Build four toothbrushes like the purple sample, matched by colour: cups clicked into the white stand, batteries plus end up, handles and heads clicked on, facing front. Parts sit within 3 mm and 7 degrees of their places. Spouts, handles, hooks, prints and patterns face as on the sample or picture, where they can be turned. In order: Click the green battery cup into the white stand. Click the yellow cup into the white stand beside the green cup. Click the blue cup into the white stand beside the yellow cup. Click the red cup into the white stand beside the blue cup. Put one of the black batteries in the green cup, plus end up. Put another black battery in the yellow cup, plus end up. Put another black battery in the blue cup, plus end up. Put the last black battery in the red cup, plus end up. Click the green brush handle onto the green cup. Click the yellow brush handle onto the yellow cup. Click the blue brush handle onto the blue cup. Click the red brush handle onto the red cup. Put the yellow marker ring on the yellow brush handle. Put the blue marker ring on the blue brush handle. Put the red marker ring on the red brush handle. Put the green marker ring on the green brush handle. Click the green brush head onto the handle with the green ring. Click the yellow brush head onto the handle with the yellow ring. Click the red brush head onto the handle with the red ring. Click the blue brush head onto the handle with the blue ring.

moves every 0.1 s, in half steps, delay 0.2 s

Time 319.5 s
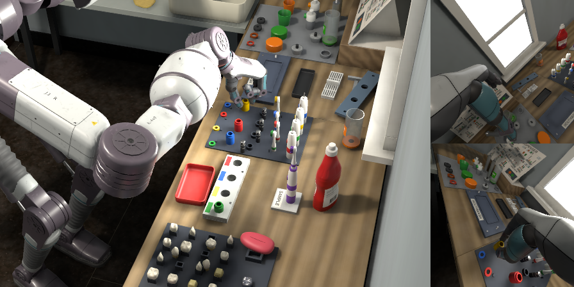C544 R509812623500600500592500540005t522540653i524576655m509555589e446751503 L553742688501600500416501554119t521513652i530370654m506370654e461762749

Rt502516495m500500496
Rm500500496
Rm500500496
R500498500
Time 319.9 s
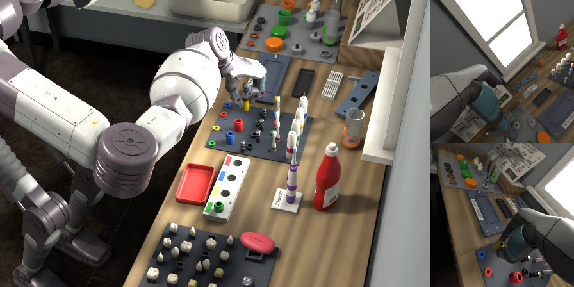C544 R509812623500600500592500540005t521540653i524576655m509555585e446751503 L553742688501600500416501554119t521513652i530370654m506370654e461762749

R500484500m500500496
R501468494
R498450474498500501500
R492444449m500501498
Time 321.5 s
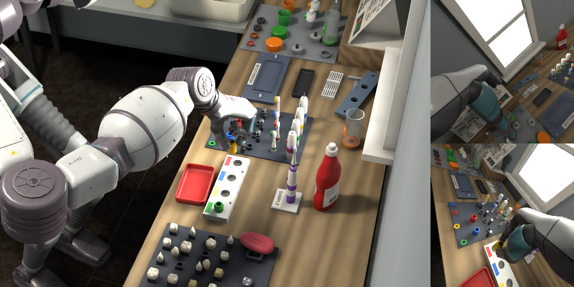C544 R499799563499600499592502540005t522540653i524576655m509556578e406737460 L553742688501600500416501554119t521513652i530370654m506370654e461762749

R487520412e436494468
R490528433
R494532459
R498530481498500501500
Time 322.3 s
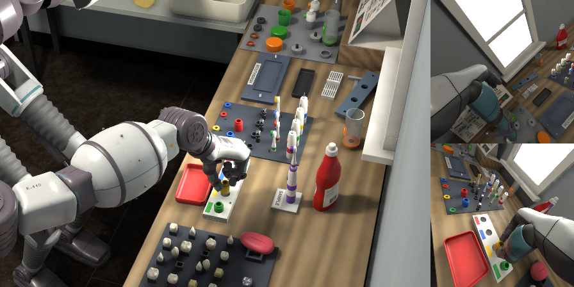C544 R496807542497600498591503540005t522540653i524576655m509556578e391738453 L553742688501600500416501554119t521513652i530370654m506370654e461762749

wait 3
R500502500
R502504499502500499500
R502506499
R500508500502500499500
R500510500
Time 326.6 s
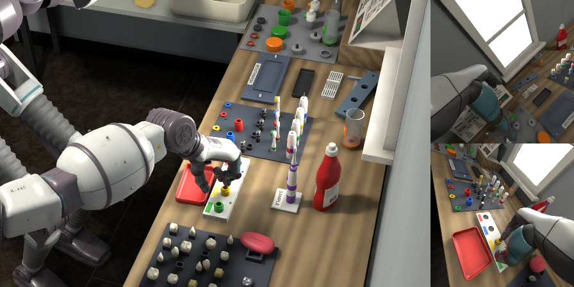C544 R489806540498600499591502540018t522531653i523585655m509555593e383737450 L553742687501600500416501554119t521513652i530370654m506370654e461762749

R502514499
R502514499
R500520500
R498524501
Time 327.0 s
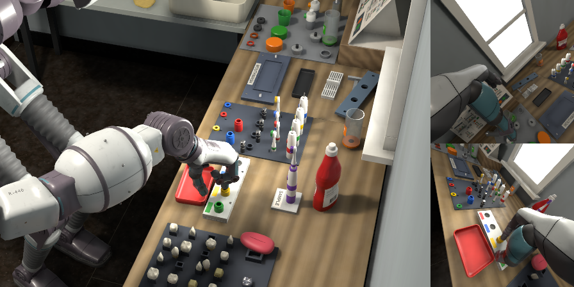C544 R489808539499600499591502540018t522531653i523585655m509555593e383739450 L553742688501600500416501554119t521513652i530370654m506370654e461762749

R497528500i500501500
R496534498
R496538498i500503501
R494538499
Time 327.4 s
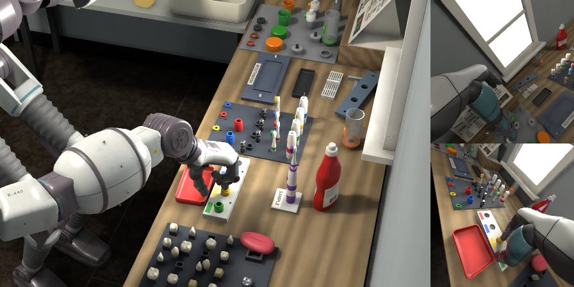C544 R490808540501600500591499540017t522531653i523583654m509555593e382740450 L552742688501600500416501554119t521513652i530370654m506370654e461762749

Ri499504502
Ri499505502
hold
Ri499506502
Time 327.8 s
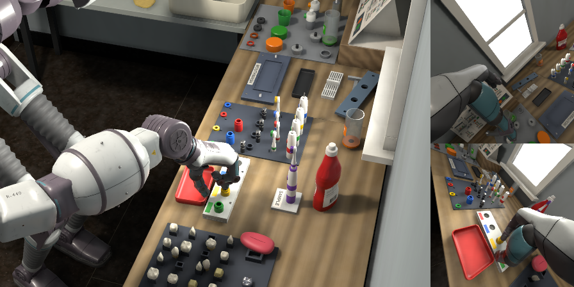C544 R490808540502600500591498540017t522531653i523582654m509555593e382741450 L552742688501600500416501554119t521513652i530370654m506370654e461762749

R496526498i499507502
R496514498e511490502
R496502498i499507502e510484500
R498490501e510482500
R502484509
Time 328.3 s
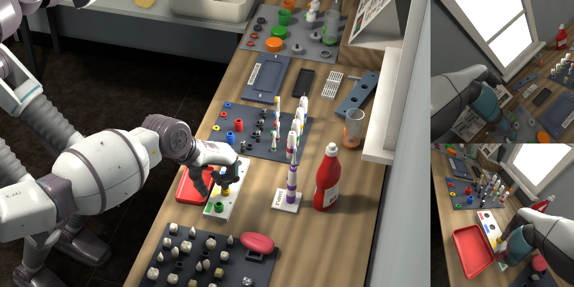C544 R489808540500600500591500540018t522531653i523585655m509555593e382739450 L553742688501600500416501554119t521513652i530370654m506370654e461762749

R506482521i500501500
R509484548i501497499
R515484574500500500500i501496499
R519484596499500498500i500497499e580506533
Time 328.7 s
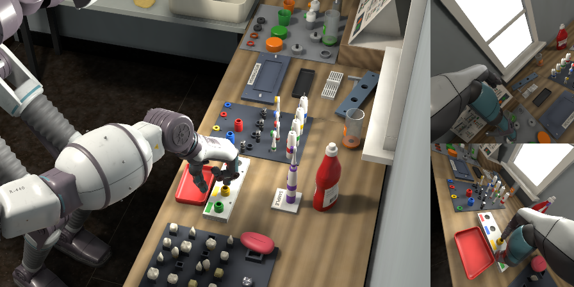C544 R490804544498600499591502540020t522531653i522588656m509555593e387738452 L553742687501600500416501554119t521513652i530370654m506370654e461762749

R520486603e584510539
R519486606e589508546
R518488607502500499500e587512552
R519490606e585512556
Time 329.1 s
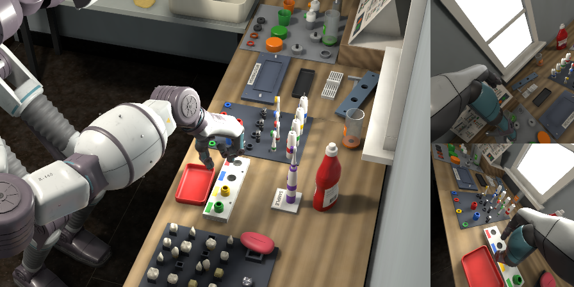C544 R494801565499600499592502540018t522531653i523585655m509555593e404740460 L553742688501600500416500554119t521513652i530370654m506370654e461762749

R518494601e580516560
R516508585e566522555
R512522566500500497500e548526544
R505530536
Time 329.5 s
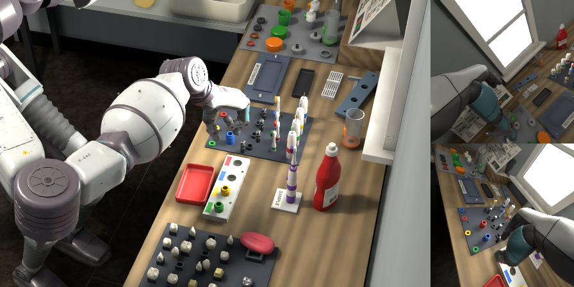C544 R497800583499600500592501540018t522531653i523585655m509555593e421742471 L553742688501600500416500554119t521513652i530370654m506370654e461762749

R501528514
R500518500
hold
R500502500
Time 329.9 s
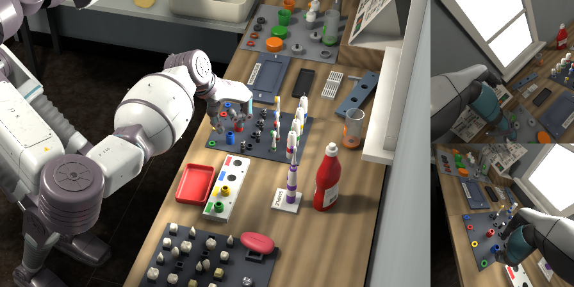C544 R498806590500600500592500540018t522531653i523585655m509555593e424747475 L553742687501600500416501554119t521513652i530370654m506370654e461762749

hold
hold
hold
R500502500
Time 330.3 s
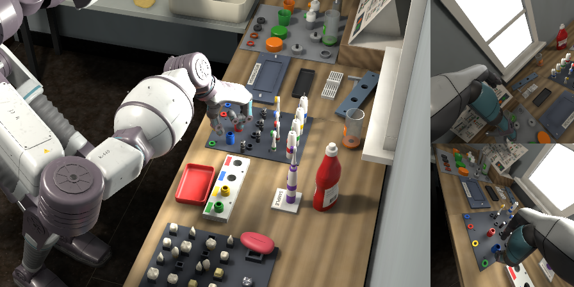C544 R498806590500600500592500540018t522531653i523585655m509555593e424747475 L553742688501600500416501554119t521513652i530370654m506370654e461762749

R500506500
R501510502
R500512500
R498512501
R500512500
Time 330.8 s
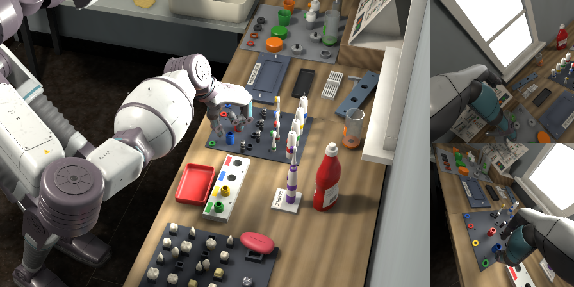C544 R498808590500600500592500540018t522531653i523585655m509555593e423748475 L553742688501600500416501554119t521513652i530370654m506370654e461762749

R500510500
R500510500
R500510500
R500510500
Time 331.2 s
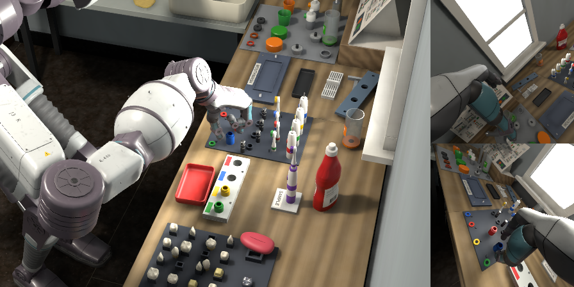C544 R498810590500600500592500540018t522531653i523585655m509555593e423750475 L553742688501600500416501554119t521513652i530370654m506370654e461762749

R500508500
hold
R500502500
hold
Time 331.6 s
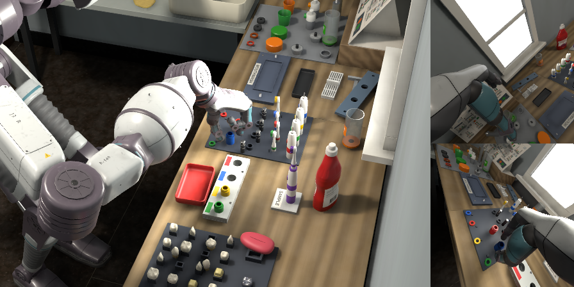C544 R498812590500600500592500540018t522531653i523585655m509555593e423751476 L553742688501600500416501554119t521513652i530370654m506370654e461762749

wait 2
Rt500502500i501497500
Rt500504500i501495500
hold
Rt500504500i500496500
Rt500503500i500496500
Rt499503500i500496500
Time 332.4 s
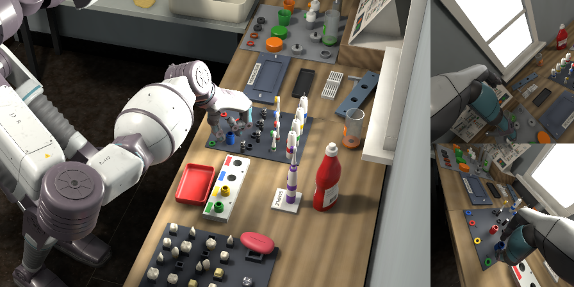C544 R498812590500600500592500540012t522535653i523580655m509555593e423751476 L553742688501600500416501554119t521513652i530370654m506370654e461762749

Rt499503500i500496500
Rt500504500i501495500
Rt501503499i501497499
Rt501509497i501491497m500499497
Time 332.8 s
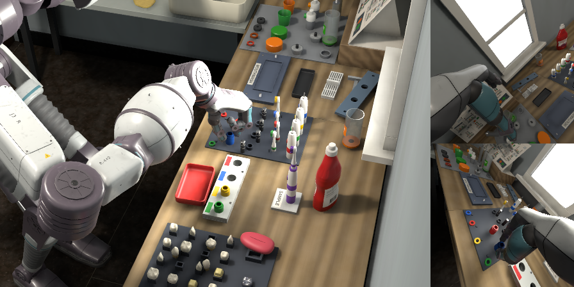C544 R498812590500600500592500540008t521538653i523577655m509555593e423751476 L553742688501600500416501554119t521513652i530370654m506370654e461762749

Rt502516495i502485494m500499496
Rt502516495i503484495
Rt502516495m500500496
Rm500500496
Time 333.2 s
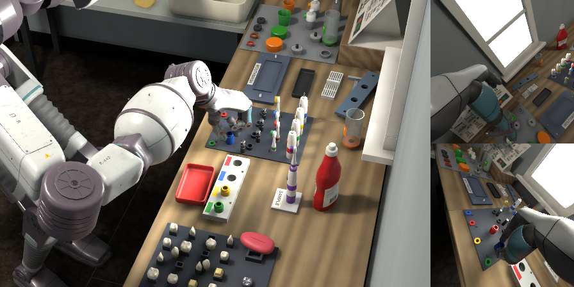C544 R498812590500600500592500540005t522539653i524575654m509554589e423751476 L553742688501600500416501554119t521513652i530370654m506370654e461762749

Rm500500496
Rm500500496
hold
R500492500i501484495m500500496
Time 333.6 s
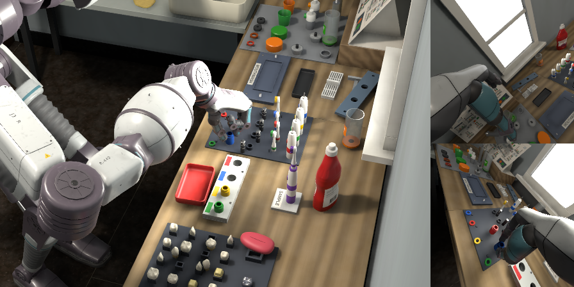C544 R498812590500600500592500540005t522540652i525575655m509554584e423751476 L553742688501600500416501554119t521513652i530370654m506370654e461762749

R500478500e504482499
R501464484498502501500m500501497e499468488
R502454459500504503500e484460475
R504460429500506503500e464460459
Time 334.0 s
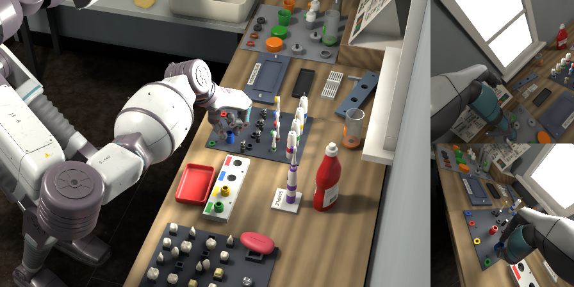C544 R498809590500600500592500540005t522539652i524575655m509554581e423748475 L553742688501600500416501554119t521513652i530370654m506370654e461762749

R505472406500506503500e447464450
R503484398498506504500e439472448
R504490395498506504500e437476452
R503500408500506503500e441486462
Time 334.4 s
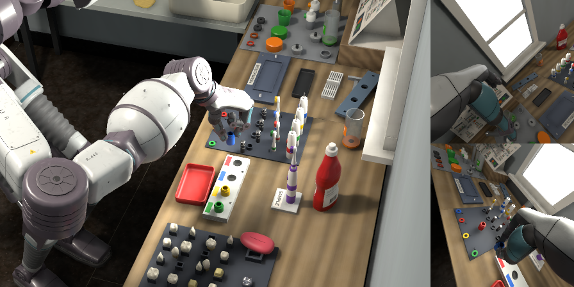C544 R499802575498600499593502537005t522539652i524575655m509555580e413741465 L553742688501600500416501554119t521513652i530370654m506370654e461762749

R502518426500506503500e454496472
R501528452498504501500
R500532477498502501500
R501524494
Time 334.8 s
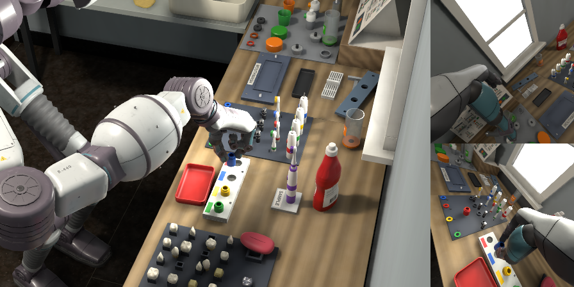C544 R499804556497600499595504532005t522539652i524575655m509555580e403739459 L553742687501600500416501554119t521513652i530370654m506370654e461762749

hold
hold
R500500500
hold
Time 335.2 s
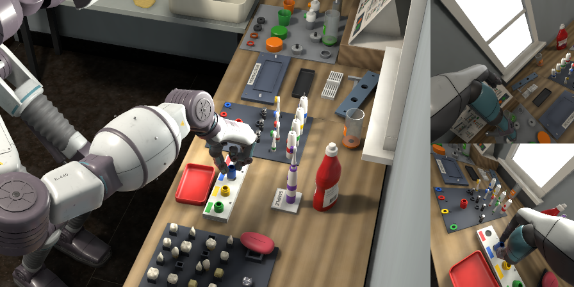C544 R499807555496600498595504532005t522539652i524575655m509555580e403741459 L553742688501600500416501554119t521513652i530370654m506370654e461762749

hold
R500502500
R501504502
R501506502
R500508500
R500510500
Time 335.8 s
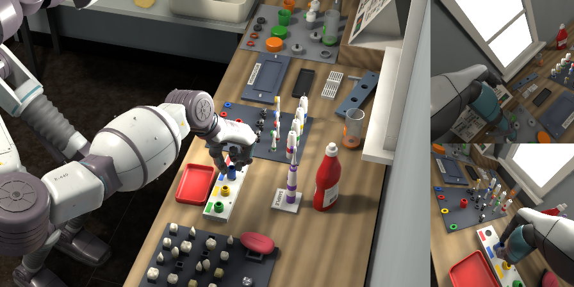C544 R500808556496600498595504532005t522539652i524575655m509555580e403742459 L553742688501600500416501554119t521513652i530370654m506370654e461762749

R500512500
R498512501
R498510501
R500508500
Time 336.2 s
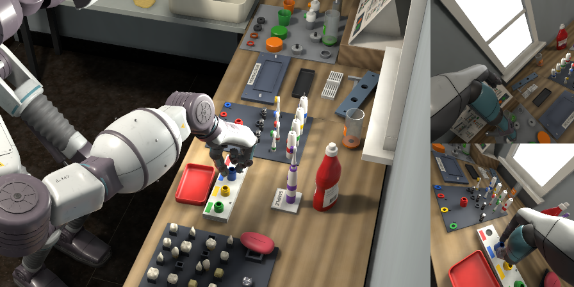C544 R500810556496600498595504532005t522539652i524575655m509555580e403743460 L553742688501600500416501554119t521513652i530370654m506370654e461762749

hold
hold
hold
hold
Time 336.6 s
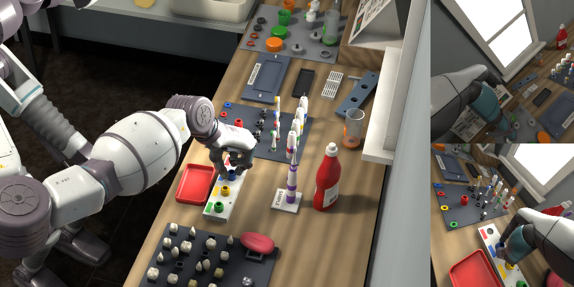C544 R500811556496600498595504532005t522539652i524575655m509555580e403744460 L553742688501600500416501554119t521513652i530370654m506370654e461762749

hold
Rt501508498i501492497
Rt501500500i500499500
Rt500499500i500501500
hold
Rt500499500i500501500
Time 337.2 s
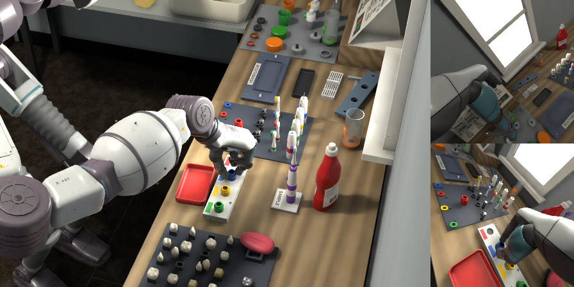C544 R500811556496600498595504532008t522537653i524577655m509555580e403744460 L553742688501600500416501554119t521513652i530370654m506370654e461762749

hold
Rt500495500i499505500m500500501
Rt500494500i499508500m500499506
Ri499507500
Rt500498500m500497506
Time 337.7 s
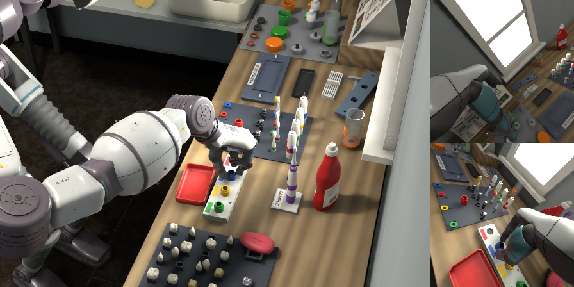C544 R500811556496600498595504532014t522533653i523581655m509555581e403744460 L553742688501600500416501554119t521513652i530370654m506370654e461762749

Ri500501500m500498505
Rm500499504
R500494500
R500486500m500501502
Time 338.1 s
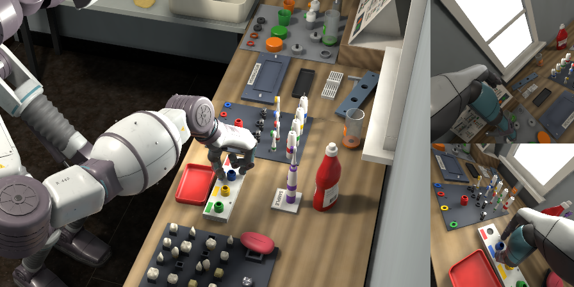C544 R500811556496600498595504532017t521531653i523585655m509552589e403744460 L553742688501600500416501554119t521513652i530370654m506370654e461762749

R500476500m500501502
R497472500
R488476497m499501502e492482493
R476486491e482486489
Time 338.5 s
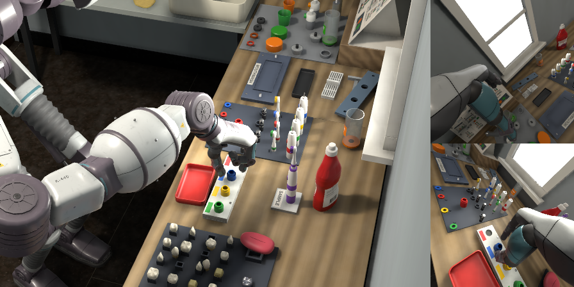C544 R499806556496600498595504532017t521531653i523585655m509553591e403742459 L553742688501600500416501554119t521513652i530370654m506370654e461762749

R470494487m500501502e475492486
R469502488m500501501e476498488
R480506493
R490508497
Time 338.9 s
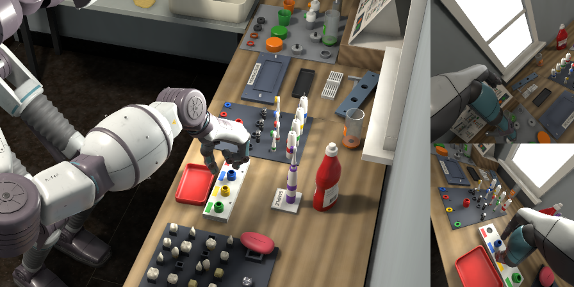C544 R493805553497600498595504532018t521531653i523585655m509554593e398740457 L553742687501600500416501554119t521513652i530370654m506370654e461762749

R497510500
R500514500
R500516500
R500516500
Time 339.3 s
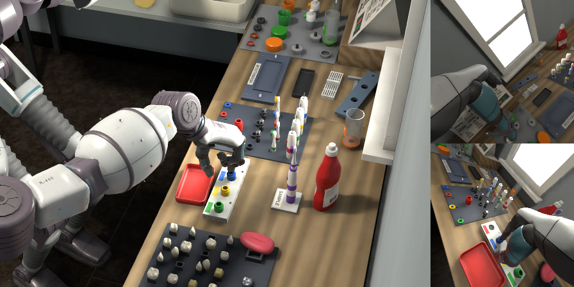C544 R493807553496600498595504532018t521531653i523585655m508554593e397741456 L553742688501600500416501554119t521513652i530370654m506370654e461762749

R498520501
R497526500
R499530498
R496536498
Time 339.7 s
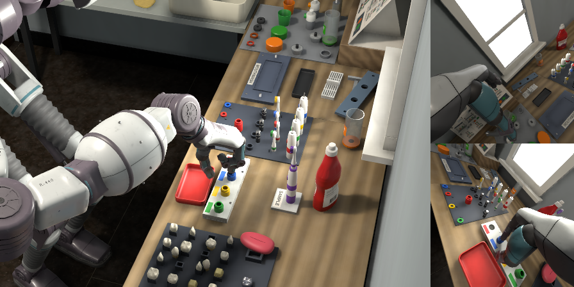C544 R493808553498600498595502532017t521531653i523583654m508554593e396742456 L552742688501600500416501554119t521513652i530370654m506370654e461762749

R496538498
Ri499504501
Ri499504502
Ri499505502
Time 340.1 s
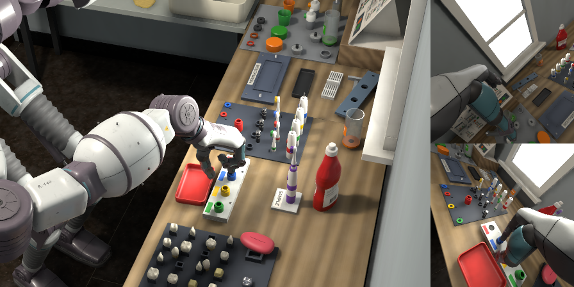C544 R493808554500600498595500532017t521531653i523582653m508554593e396743456 L552742688501600500416501554119t521513652i530370654m506370654e461762749

Ri499506502
R495532496
R495520496i499507502
R496508498
R499494498i499506502e511480502
R501486504
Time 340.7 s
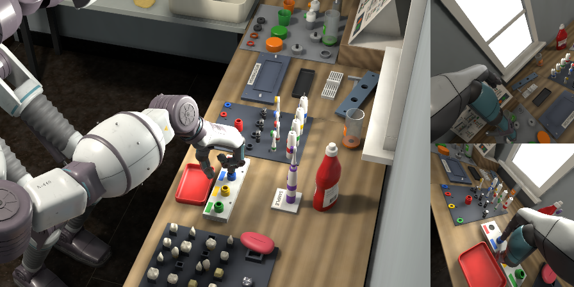C544 R493808553499600498595502532018t521531653i523585655m508554593e396743456 L552742688501600500416501554119t521513652i530370654m506370654e461762749

R504484512
R508484534i500497499
R514482559500498500500i501496499
R521484584502496499500e570502540
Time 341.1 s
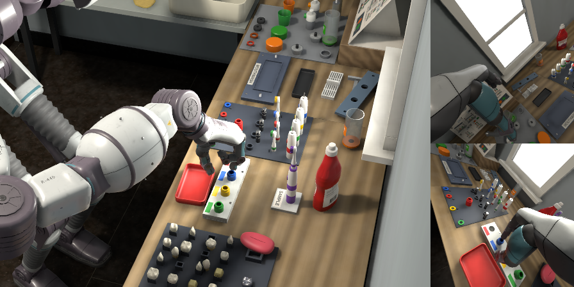C544 R494804558496600498595504532019t521531653i522587656m508555593e399740457 L553742687501600500416501554119t521513652i530370654m506370654e461762749

R523486598502494499500e579504548
R524486602500494497500e582508556
R524488605500494497500e583506560
R522490606500496497500
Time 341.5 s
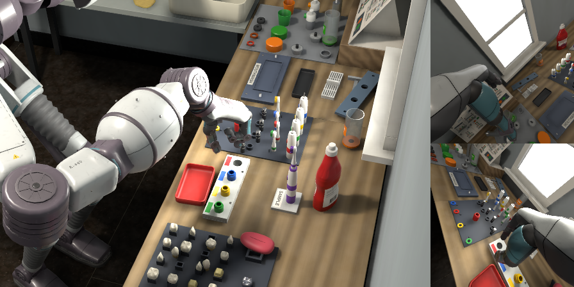C544 R498802575497600499593503536018t521531653i523586655m508555593e415741467 L553742688501600500416500554119t521513652i530370654m506370654e461762749

R522492603500496497500
R521502592502496496500
R517516572502496496500e544520552
R509528548e526518535
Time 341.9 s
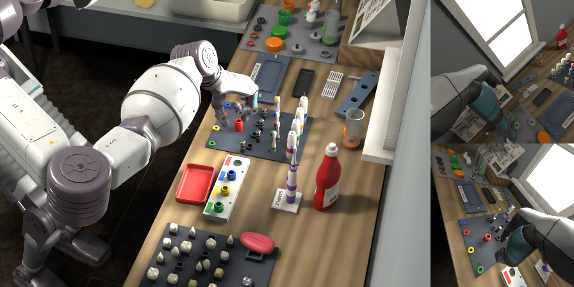C544 R503800596499600499592501538018t521531653i523586655m508555593e431744481 L553742688501600500416500554119t521513652i530370654m506370654e461762749

R502530523502498499500
R502524506
R500512500
R500504500
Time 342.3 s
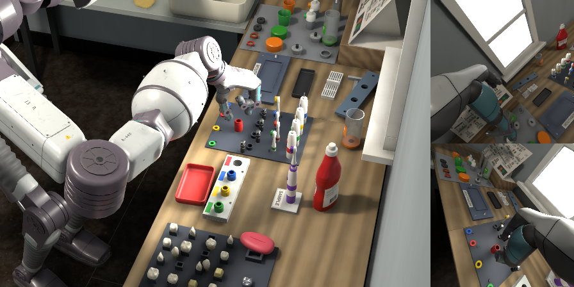C544 R504806603500600500592500540018t521531653i523585655m508555593e434747486 L553742688501600500416501554119t521513652i530370654m506370654e461762749

hold
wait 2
R499502498
R499506498
R499508498500498500500
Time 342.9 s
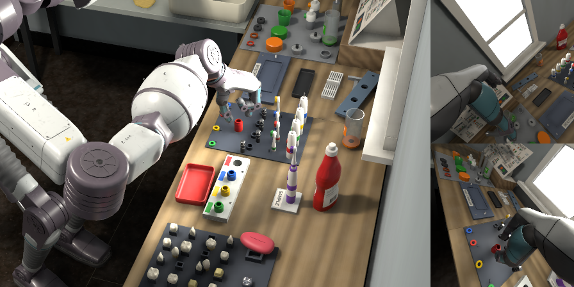C544 R504806603500600500592500540018t521531653i523585655m508555593e434748485 L553742688501600500416501554119t521513652i530370654m506370654e461762749

R500510500
R500512500
R500512500
R500512500
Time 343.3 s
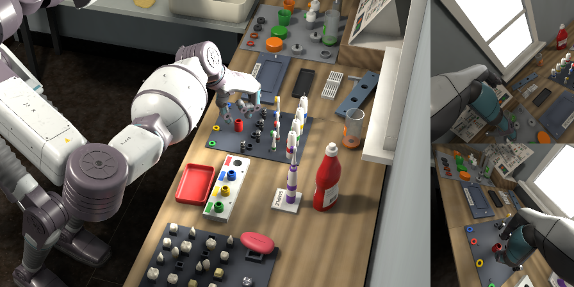C544 R504808603500600500591500541018t521531653i523585655m508555593e433749485 L553742688501600500416501554119t521513652i530370654m506370654e461762749

R500510500
R500512500
R500510500
R500510500
